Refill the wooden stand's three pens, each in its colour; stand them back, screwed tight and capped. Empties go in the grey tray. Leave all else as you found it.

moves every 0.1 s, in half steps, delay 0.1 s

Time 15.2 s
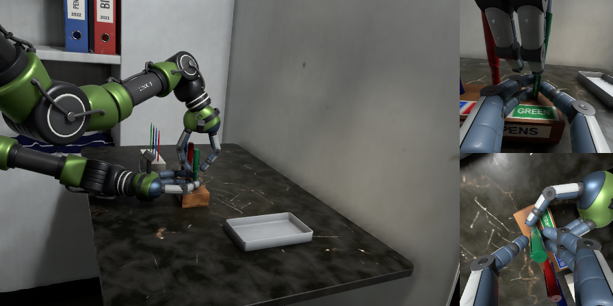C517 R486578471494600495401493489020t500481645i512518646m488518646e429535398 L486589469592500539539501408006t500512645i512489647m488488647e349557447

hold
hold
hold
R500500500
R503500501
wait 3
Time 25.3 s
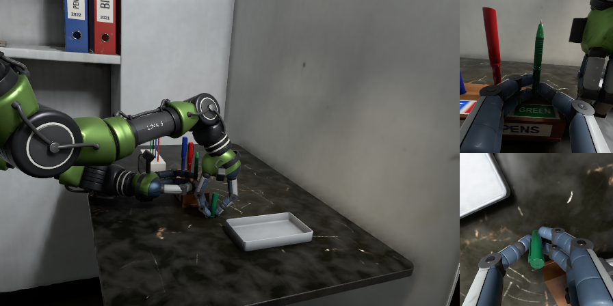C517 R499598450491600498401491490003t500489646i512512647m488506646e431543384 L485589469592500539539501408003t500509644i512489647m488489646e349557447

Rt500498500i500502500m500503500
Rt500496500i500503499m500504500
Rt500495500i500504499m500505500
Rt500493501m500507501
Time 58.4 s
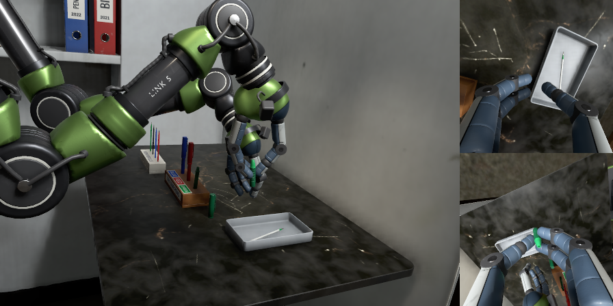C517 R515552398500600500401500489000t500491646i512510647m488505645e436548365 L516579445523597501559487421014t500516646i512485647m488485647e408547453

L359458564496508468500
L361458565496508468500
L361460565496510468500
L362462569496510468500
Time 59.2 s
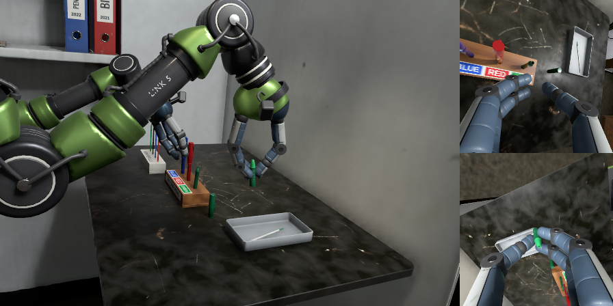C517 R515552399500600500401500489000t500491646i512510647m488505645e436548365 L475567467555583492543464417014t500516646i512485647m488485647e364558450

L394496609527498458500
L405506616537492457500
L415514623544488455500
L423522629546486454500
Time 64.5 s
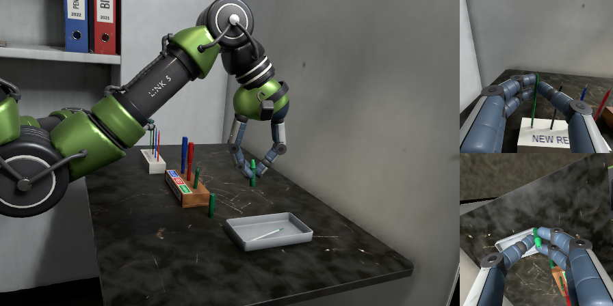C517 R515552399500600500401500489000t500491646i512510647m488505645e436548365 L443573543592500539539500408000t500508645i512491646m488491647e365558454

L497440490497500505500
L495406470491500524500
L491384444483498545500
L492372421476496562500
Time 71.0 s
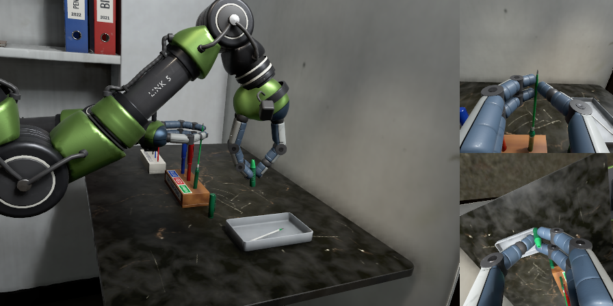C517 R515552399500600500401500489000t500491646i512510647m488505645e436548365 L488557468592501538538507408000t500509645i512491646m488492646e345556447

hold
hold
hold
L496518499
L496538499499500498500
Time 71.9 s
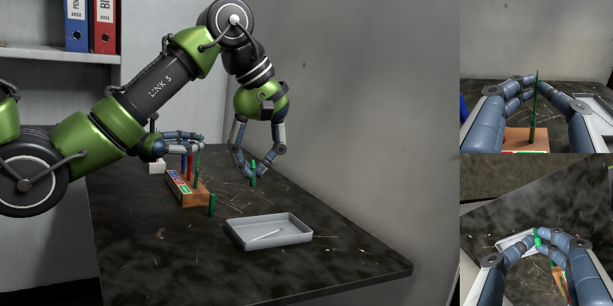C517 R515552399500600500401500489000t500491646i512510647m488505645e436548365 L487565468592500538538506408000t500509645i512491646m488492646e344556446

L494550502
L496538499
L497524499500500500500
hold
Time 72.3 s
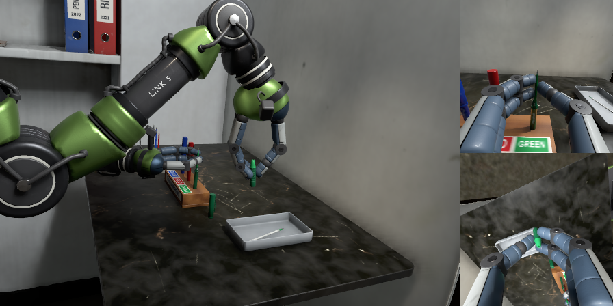C517 R515552399500600500401500489000t500491646i512510647m488505645e436548365 L486573468592498539539505408000t500509645i512491646m488492646e345556446

hold
hold
Lt500497499i500502499m500502499
Lt500499500i500501500m500501500
Lt500501500i500499500m500499500
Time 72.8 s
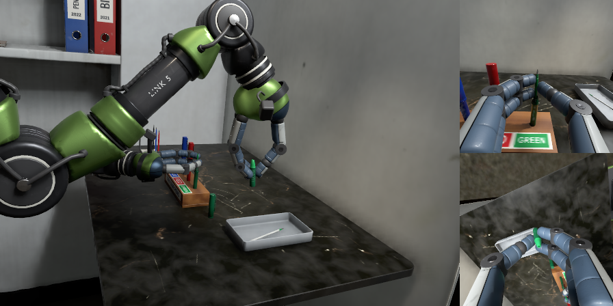C517 R515552399500600500401500489000t500491646i512510647m488505645e436548365 L486575468592498539539505408000t500509646i512491646m488491646e345556446

Lt500502500i500498500m500498500
Lt500504500i500497500m500497500
Lt500505500i500495500m500496500
Lt500507500i500494500m500494500
hold
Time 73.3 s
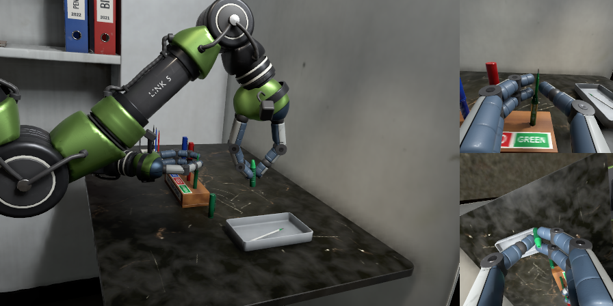C517 R515552399500600500401500489000t500491646i512510647m488505645e436548365 L486575468592498539539505408008t500513646i512488647m488488646e345556446

hold
Lm500498500
R497498503 L496498499
R489500524 L481502491494494500500
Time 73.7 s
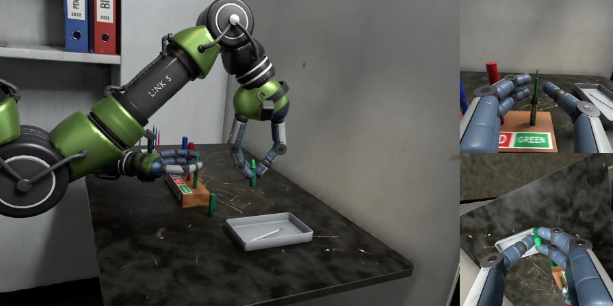C517 R515552399500600500401500489000t500491646i512510647m488505645e436548365 L486575468592498539539505408017t500518646i512483647m488484646e345556446

R477500553501500502500 L464508486489488499500
R465500587 L460524485485486499500
R452500614499500504500 L468538491487488500500
R446502628 L490550501492498501500
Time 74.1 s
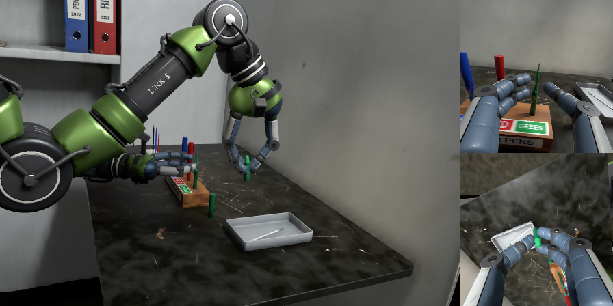C517 R512552407499600500401499489000t500491646i512510647m488505645e436548367 L482577467590500543543500410018t500518646i512483647m488483646e341555447

R445502637499500504500 L511552509500506500500
R443502638499500504500 L526548515504512499500
R443502638502500506500 L528542514504512499500
R441500638502500506500 L520528510502510499500
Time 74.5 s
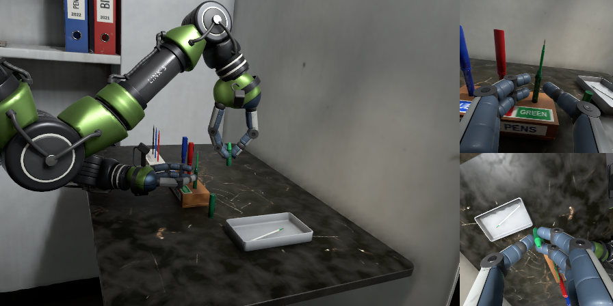C517 R504553428497600499401497489000t500491646i512510647m488505645e435545377 L483585468591500541541499409018t500518646i512483647m488483646e344556447

R441500638
R441500638501500504500
R443502638499500504500
R445504631499500504500 L499500498
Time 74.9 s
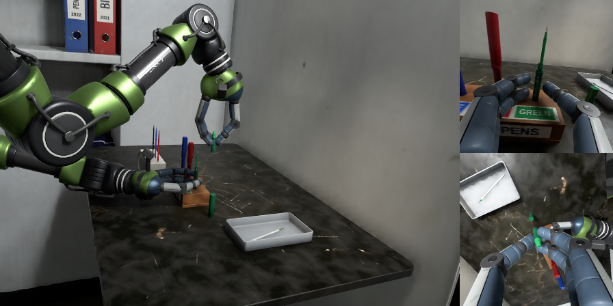C517 R496553450494600500401494489000t500491646i512510647m488505645e434540388 L485588469592500538538500408018t500518646i512483647m488483646e348557447

R449510619499500504500
R461524588
R474536557
R486532528503500501500
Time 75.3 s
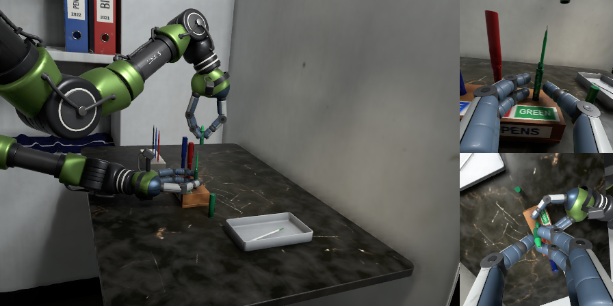C517 R489557469492600499401492490000t500491646i512510647m488505645e433532400 L485588469592500538538500408018t500518646i512483647m488483646e348557447

hold
hold
hold
hold
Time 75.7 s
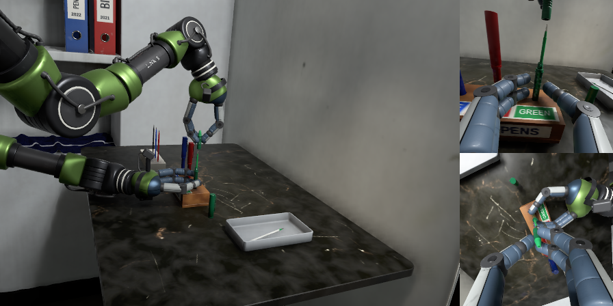C517 R488559471491600499401491489000t500491646i512510647m488505645e432532400 L485588469592500538538500408018t500518646i512483647m488483646e348557447

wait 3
R501498496
hold
L499498496
hold
hold
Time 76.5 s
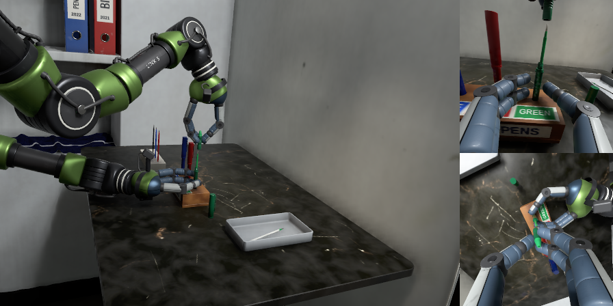C517 R488559470491600500401491489000t500491646i512510647m488505645e432532400 L485588469592500538538500408018t500518646i512483647m488483646e348557447

L499498498
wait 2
R498504494504500501500
R497510490506500500500
R497524490
R496534493504500501500
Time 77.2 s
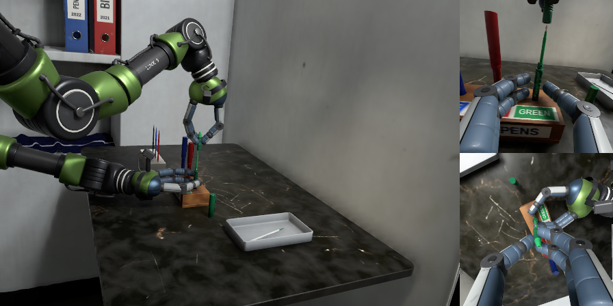C517 R488560470491600501401491489000t500491646i512510647m488505645e432533399 L485588469592500538538500408018t500518646i512483647m488483646e348557447

R497544497
R496550499
R498548501
R498540501
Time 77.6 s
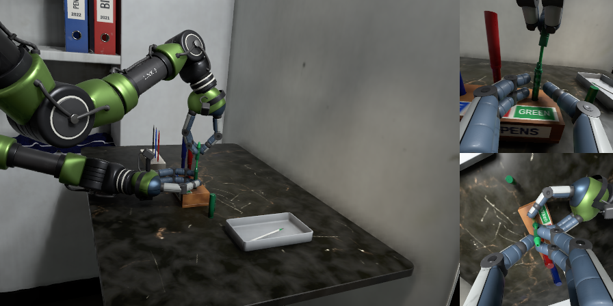C517 R488567470491600503401491489000t500491646i512510647m488505645e431535397 L485588469592500538538500408018t500518646i512483647m488483646e348557447

R497526499
hold
hold
hold
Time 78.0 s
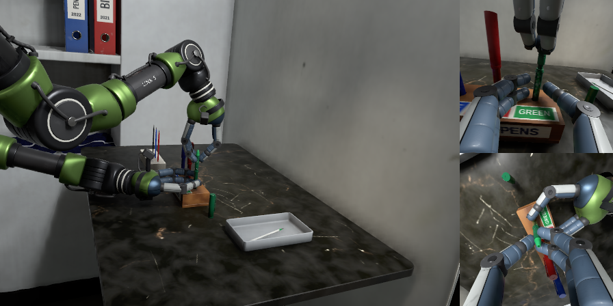C517 R487571470491600503401491489000t500491646i512510647m488505645e430536396 L485588469592500538538500408018t500518646i512483647m488483646e348557447

hold
R499498498t500502499i500495498 L499498498
Rt500501500i500498500 L499496498502498499500
Rt500499500i500501500m500501500
Rt500498500i500502500m500503500
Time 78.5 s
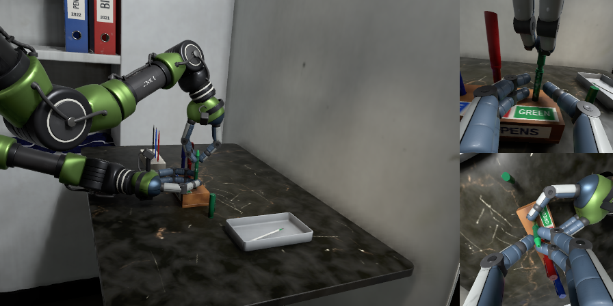C517 R488571470491600503401491489000t500490646i512511647m488505645e430537396 L485588469592500539539500408018t500518646i512483647m488483646e348557447

Rt500497500i500503500m500504500
Rt500496500i500504500m500505500
Rt500496500i500503500 Lt500495500i500504500m500504500
Ri500500499m500504501 Lt500494500i500505500m500505500
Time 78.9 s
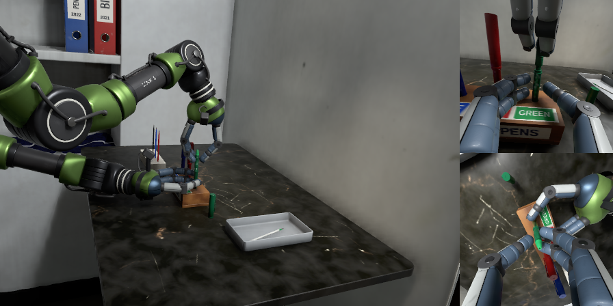C517 R488571470491600503401491489008t500487646i512514647m488509645e430537396 L485587469592500539539500408017t500518646i512483647m488483646e348557447

Lt500494500i500505500
Lt500494500i500505500m500505500
Rm500502501 Lt500499500i500505500m500505500
Rt500501499 Lt500498499i500501499m500501500
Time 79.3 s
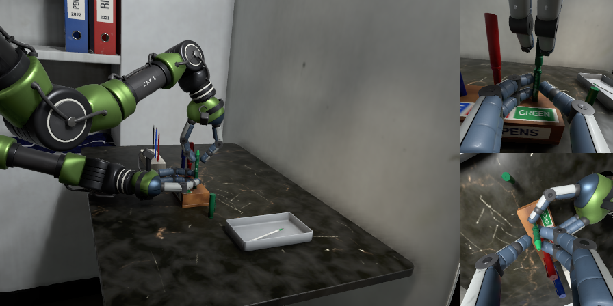C517 R488571470491600503401491489011t500485646i512514646m488512646e430537396 L485587469592500539539500408007t500512646i512488647m488488647e348557447

L497500499t500496498i500502499m500501499
L497508499i500501499
L497516499
L499516498t500497499
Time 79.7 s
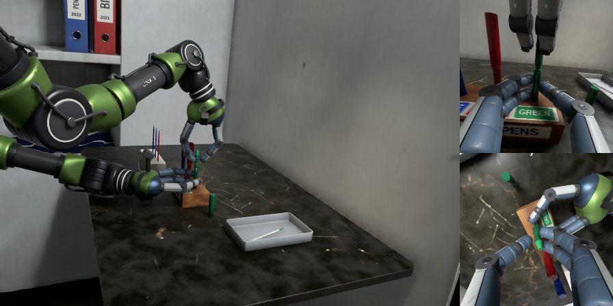C517 R488571470491600503401491489010t500486645i512514646m488513647e430537396 L485588469592499539539500408007t500512646i512488647m488488647e348557447

hold
hold
hold
hold
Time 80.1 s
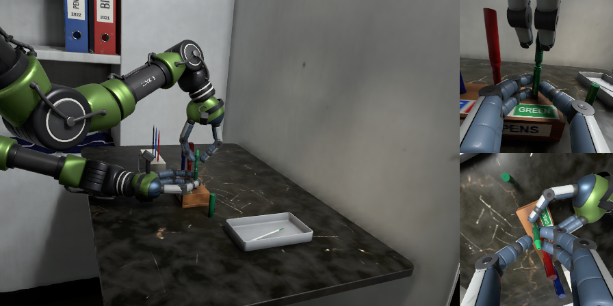C517 R487571470491600503401491489010t500486645i512514646m488513647e430536396 L485589469592499539539501408007t500511646i512488647m488487647e349557447

hold
hold
R500500500
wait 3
R499508498497498490500 Lt500494498i500506498m500505498
R497518497494498481500 Lt500489495i500510496m500509496
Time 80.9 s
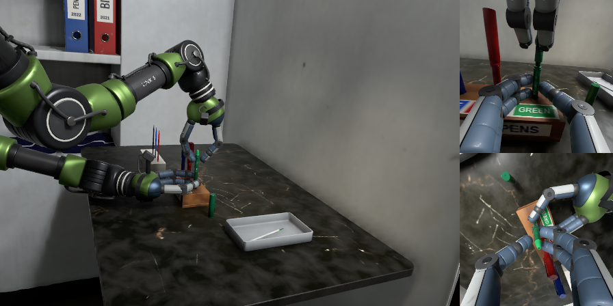C517 R487571470491600503401491489010t500486645i512514646m488513647e430536396 L485589469592500539539501408007t500511646i512488647m488487647e349557447

R484518495494500481500 Lt500485493i500514494m500513495
R476512491 Lm500513495
R486504483 Lm500512495
R507502477
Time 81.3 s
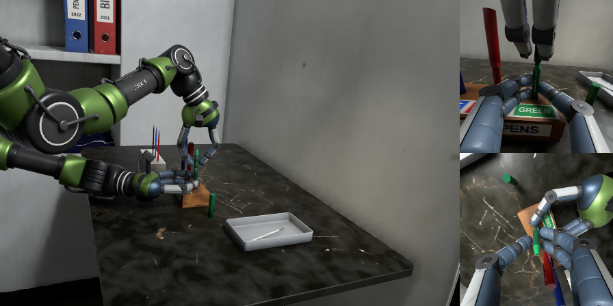C517 R486574470499600500401499489010t500486645i512514646m488513647e427538395 L485589469592500539539501408004t500510645i512488647m488488646e349557447

R526500483t500501500
R537500499
R528498521
R513498536
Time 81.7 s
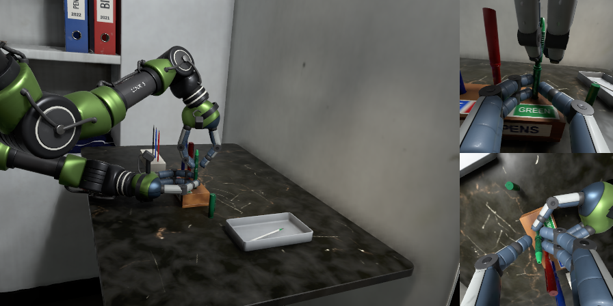C517 R488574467500600500401500489011t500486645i512514646m488515647e428539394 L486589469592500539539501408004t500510645i512489647m488488646e349557447

R489498533m500495498
R471500522
R462498499m500498499
R466498479 Li500516493
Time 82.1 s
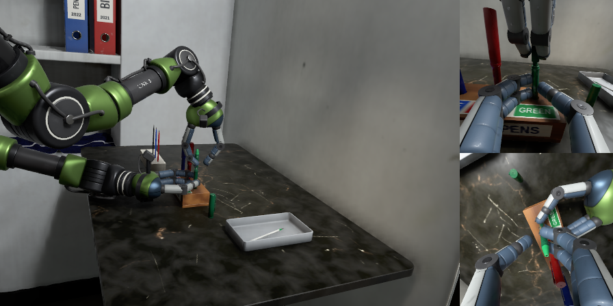C517 R489574472500600499401499489010t500486645i512514646m488513646e429536397 L486589469592500539539501408004t500509645i512487647m488489646e349557447

R487500464 L497508499
R509500463
R528500476
R537498497
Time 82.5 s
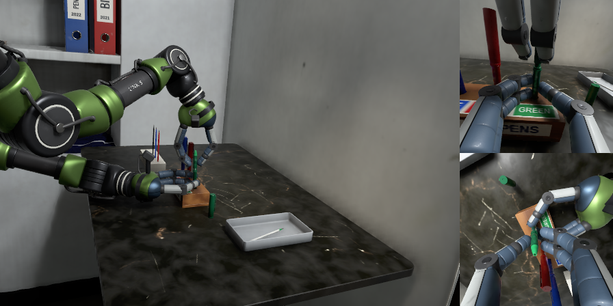C517 R485574468500600500401500489011t500485646i512514646m488513646e426539394 L485589469592499539539501408004t500510645i512489646m488488646e349557447

R529498520
R513498536m500499500 Li500513494
R489500533
R469500522m500495499
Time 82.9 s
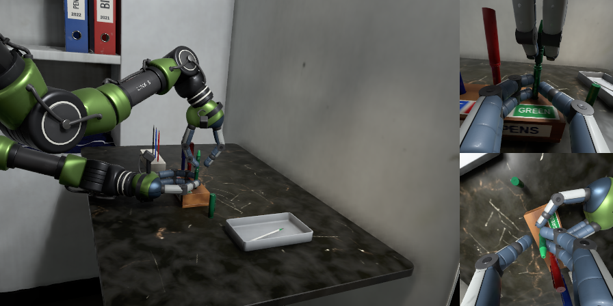C517 R490574469499600500401499489012t500486645i512514646m488517647e429537396 L486589469592500539539501408004t500510645i512489646m488489646e349557447

R462500499m500498499
R467498481m500499500 Lt500487494i500516493
R489500464
R509498463
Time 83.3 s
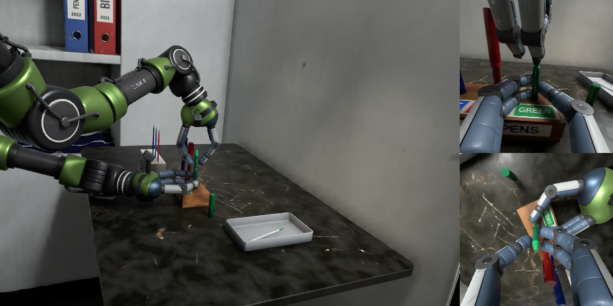C517 R486574471500600500401500489011t500486645i512514646m488513646e427538396 L486589469592500539539501408004t500509645i512488646m488489646e349557447

R528500476 Li500513495
R537500497
R529500520
R513498536
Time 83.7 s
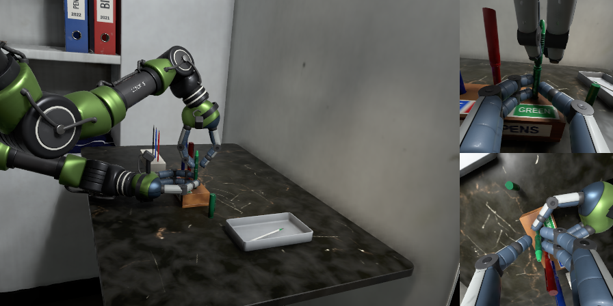C517 R489574468500600500401500489012t500486645i512514646m488516647e428538395 L486589469592500539539501408004t500510645i512489646m488489646e349557447

R489498533
R469498522m500496498
R462500499m500498499 Li500515494
R466500479
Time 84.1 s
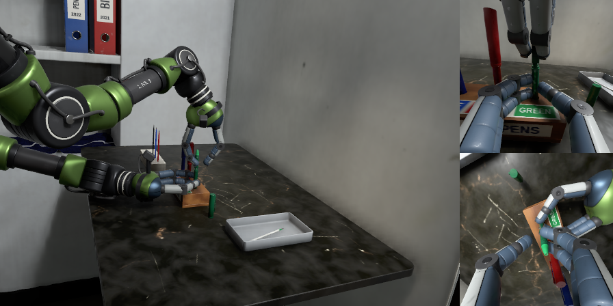C517 R489574472499600499401499489011t500486645i512514646m488514647e429536397 L486589469592500539539501408004t500509645i512487647m488489646e349557447

R489500464i500499500m500501500
R509498463
R528500476
R537500497
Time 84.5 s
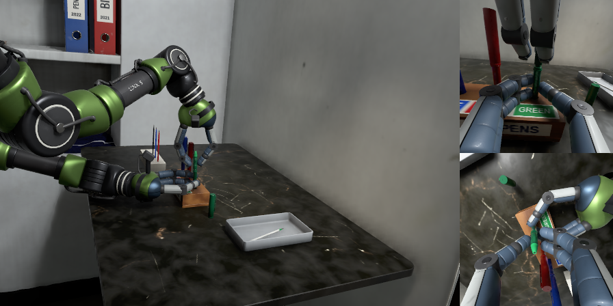C517 R486574468500600500401500489011t500485646i512513646m488514646e427540394 L486589469592499539539501408004t500510645i512489646m488489646e349557447

R529500520
R513498536m500499500
R489498533m500496500
R469498522
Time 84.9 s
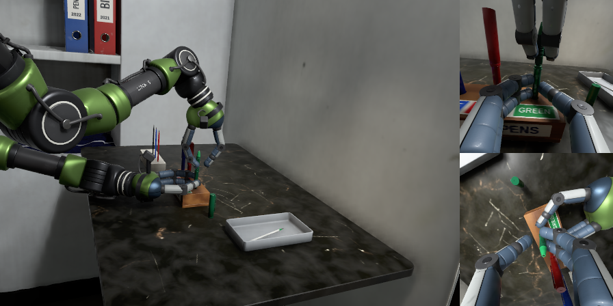C517 R490574470499600499401499489012t500486645i512513647m488516647e429536397 L486589469592500539539502408004t500510645i512489647m488489646e349557447

R462498499
R467498481 Lt500487494i500516492
R489500464
R509500463m500501500
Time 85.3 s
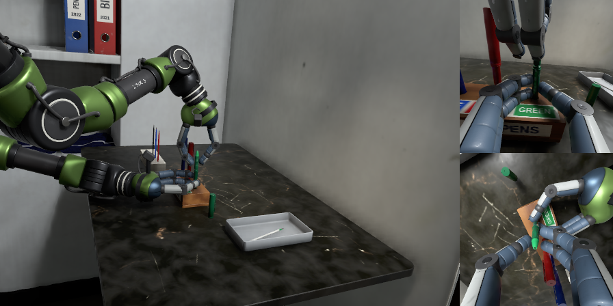C517 R486574471500600500401500489010t500486645i512514647m488513647e427538396 L486589469592500539539501408004t500510645i512489647m488489646e349557447

R528502476 Li500513495
R537500497
R529498520
R513498534m500499499
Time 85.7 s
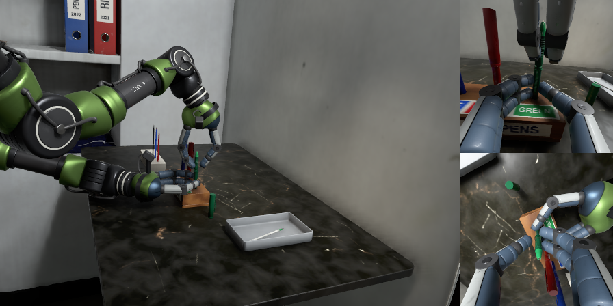C517 R488574467500600500401500489011t500485645i512513647m488515647e428539394 L486589469592500539539501408004t500510645i512489646m488489646e349557447

R489498533m500496499
R469498522m500496499
R462498499m500498500 Li500515493
R466500479
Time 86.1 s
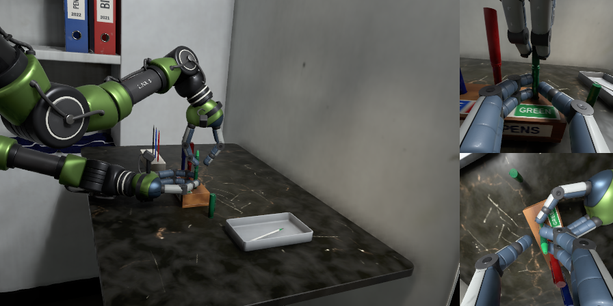C517 R489574472499600499401499489010t500486645i512513647m488513647e429536397 L486589469592500539539501408004t500510645i512488647m488489646e349557447

R489500464m500501500
R509500463
R528500476
R537500497
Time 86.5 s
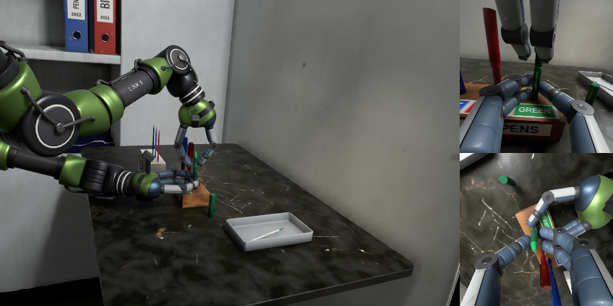C517 R486574468500600500401500489011t500485646i512513647m488513647e426539394 L485589469592499539539501408004t500510645i512489646m488489646e349557447

R529498520
R513498536m500499500
R489500533m500496499
R471500522
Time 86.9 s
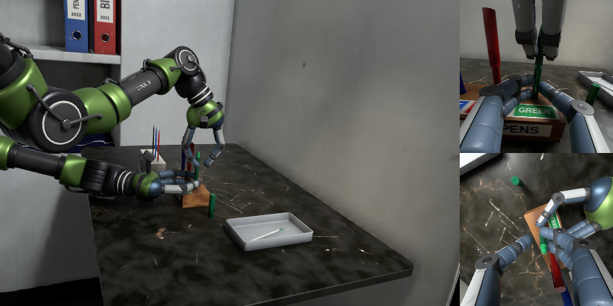C517 R490574470499600500401499489012t500486645i512513647m488516647e429537396 L486589469592500539539502408004t500510645i512489646m488489646e349557447

R475500502
R489498485m500499500
R502498480m500501500
Rm500501500
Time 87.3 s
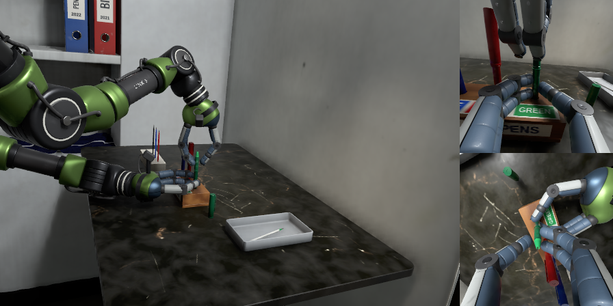C517 R487574472500600500401500489010t500486645i512514647m488513647e428537397 L486589469592500539539501408004t500510645i512488646m488489646e349557447

hold
hold
hold
R486502494
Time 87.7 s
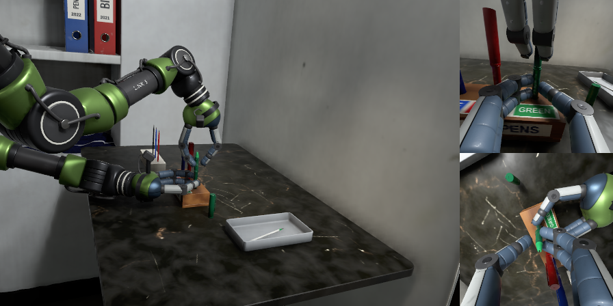C517 R488574470500600500401500489011t500486645i512513647m488514647e428538396 L486589469592500539539502408004t500510645i512489646m488489646e349557447

R474502489
R483502480
R504500473501500497500
R526500483
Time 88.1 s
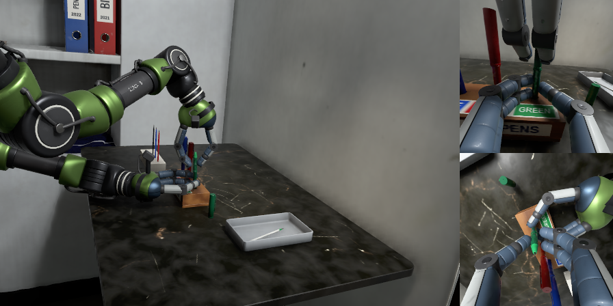C517 R485574468500600500401500489012t500485646i512513647m488514647e426539394 L485589469592500539539501408004t500510645i512489646m488489646e349557447

R535500499
R528500521500500500500
R511498534m500499500
R489498533m500496499
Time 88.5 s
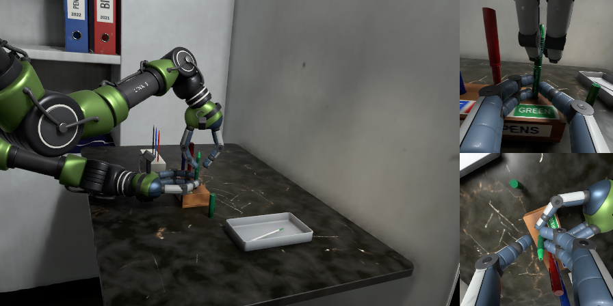C517 R490574468500600500401500489013t500486645i512513647m488517647e428539394 L486589469592500539539502408004t500510645i512489646m488489646e349557447

R471500522m500495499
R462498499m500498499
R466500479i500501500 Li500517493
R489498464
